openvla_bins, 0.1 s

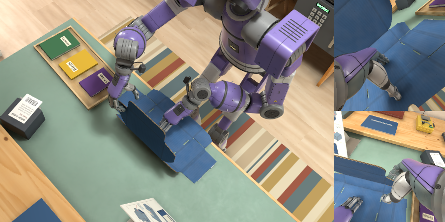R -139 -31 1443, 35 52 78, -78 62 -7, 52, tips 15 14 124, 21 80 125, 5 80 125, -13 81 122. L 16 53 1606, -10 51 86, 81 -45 37, 96, tips 15 9 124, 21 -102 125, 4 -103 125, -13 -103 122. Base. Camera 2167, 7 -49 -87

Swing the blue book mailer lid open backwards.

117 139 127 131 126 127 136 128 128 128 128 128 128 127 128 128 128 128 128 128 128 128 128 128 128 216 128 128 128 128 128 128 128 128 128 128 128 128 128 128 128
